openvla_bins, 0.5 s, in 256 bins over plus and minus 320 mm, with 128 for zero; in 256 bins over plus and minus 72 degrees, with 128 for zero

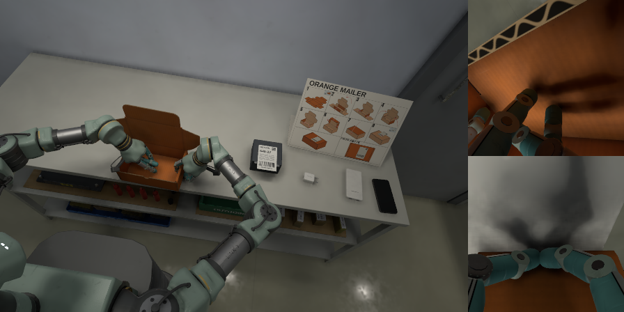R -197 69 1052, -52 39 76, -59 49 -64, 10, tips 0 -14 143, 7 -3 142, -13 9 146. L -327 41 1051, 36 54 76, -92 10 37, 28, tips 0 -34 130, 13 -12 155, -14 1 154. Base. Camera 1754, 9 -54 -84

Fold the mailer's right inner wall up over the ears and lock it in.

128 128 128 128 127 127 0 128 126 129 130 129 129 126 129 129 132 117 102 140 142 144 54 128 128 128 128 128 128 128 123 129 128 128 128
